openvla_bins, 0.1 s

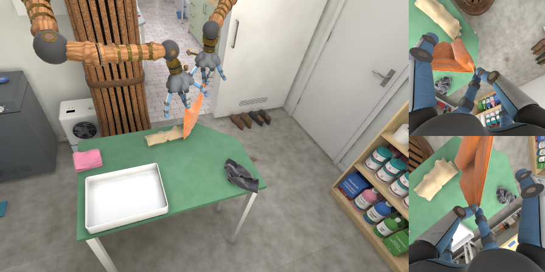R -86 -155 1148, 21 72 67, 50 51 -70, 0, tips 0 -9 181, 115 0 177, 0 5 182, -115 0 177. L 6 -302 1283, -10 70 70, -42 -67 61, 0, tips 0 9 182, 115 0 177, -6 -4 181, -123 0 175. Base. Camera 1860, 9 -70 -70

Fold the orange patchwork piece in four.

131 124 129 125 126 131 0 128 128 128 128 128 128 128 128 128 128 128 128 132 127 133 129 126 126 0 128 128 128 128 128 128 128 128 128 128 128 128 128 128 128
